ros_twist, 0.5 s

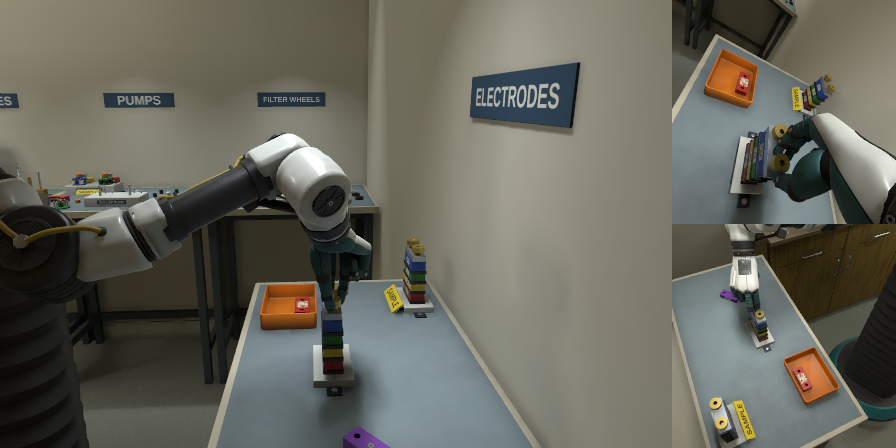R 517 -416 136, 0 1 -100, 74 67 0, 16, tips 12 32 124, 25 62 125, 6 64 126, -10 40 60, -21 40 54. Base. Camera 196 -998 432, 48 84 -26, 87 -49 0

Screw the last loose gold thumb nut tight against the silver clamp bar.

twist: {linear: {x: -0.001, y: 0.000, z: 0.000}, angular: {x: 0.00, y: 0.00, z: -0.64}}
gripper: {position: 0.001}
thumb: {thumb_x: 0.002, thumb_y: 0.000, thumb_z: -0.001}
index: {index_x: 0.000, index_y: 0.000, index_z: 0.000}
middle: {middle_x: 0.000, middle_y: -0.002, middle_z: -0.002}
ring: {ring_x: -0.001, ring_y: 0.003, ring_z: -0.006}
little: {little_x: -0.001, little_y: 0.001, little_z: -0.004}
cmd_vel: {linear: {x: 0.000, y: 0.000}, angular: {z: 0.000}}
